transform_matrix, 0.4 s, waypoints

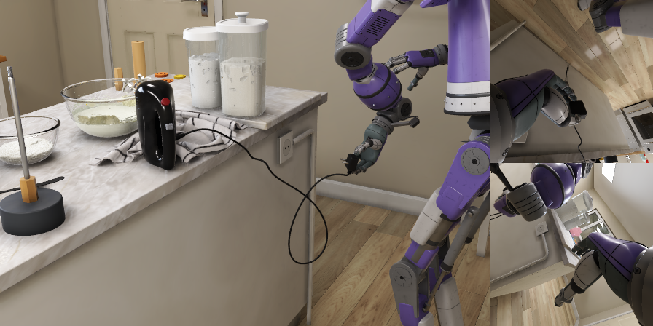R 334 -224 906, 64 16 -75, 30 85 43, 96, tips 15 -12 123, 21 106 124, 4 106 125, -13 107 122. L 232 126 761, -6 100 -3, -22 1 98, 32, tips 15 -22 124, 24 -65 125, 6 -72 125, -10 -43 56. Base. Camera -666 1408 1346, 68 -65 -36, -70 -72 -2
right matrix: -0.713 0.297 0.636 0.334 0.500 0.850 0.164 -0.224 -0.492 0.435 -0.754 0.906; gripper: 0.096; thumb: 0.015 -0.012 0.123; index: 0.021 0.106 0.124; middle: 0.004 0.106 0.125; ring: -0.013 0.107 0.122
left matrix: -0.973 -0.221 -0.064 0.232 -0.068 0.011 0.998 0.126 -0.220 0.975 -0.026 0.761; gripper: 0.032; thumb: 0.015 -0.022 0.124; index: 0.024 -0.065 0.125; middle: 0.006 -0.072 0.125; ring: -0.010 -0.043 0.056
base: 0.000 0.000 0.000

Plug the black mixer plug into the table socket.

right matrix: -0.712 0.297 0.636 0.333 0.500 0.850 0.163 -0.224 -0.493 0.434 -0.754 0.906; middle: 0.004 0.107 0.125
left matrix: -0.973 -0.222 -0.063 0.231 -0.067 0.012 0.998 0.127 -0.221 0.975 -0.026 0.761; gripper: 0.017; thumb: 0.016 -0.042 0.119; index: 0.023 -0.060 0.124; middle: 0.006 -0.057 0.119; ring: -0.010 -0.042 0.056
base: 0.003 -0.016 0.008
